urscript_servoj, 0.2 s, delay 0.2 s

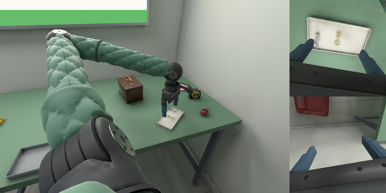R joints 105 23 -83 107 -73 98 -93, 637 76 268, 0 0 -100, 0 100 0, 110. L joints 29 105 -35 135 97 -74 -29, 466 503 61, 2 -5 -100, -91 -41 0, 110. Torso joints 534. Camera 100 84 494, 38 75 -55, 89 -46 0
servoj([1.8377, 0.3986, -1.4527, 1.8745, -1.2719, 1.7022, -1.6301]) # right
rq_move(0) # right
servoj([0.5017, 1.8284, -0.6090, 2.3581, 1.6864, -1.2969, -0.5128]) # left
rq_move(0) # left
set_torso([0.534])

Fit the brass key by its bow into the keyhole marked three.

servoj([1.8386, 0.3984, -1.4521, 1.8734, -1.2710, 1.7032, -1.6306]) # right
servoj([0.5313, 1.8358, -0.6460, 2.3696, 1.6806, -1.2824, -0.5204]) # left
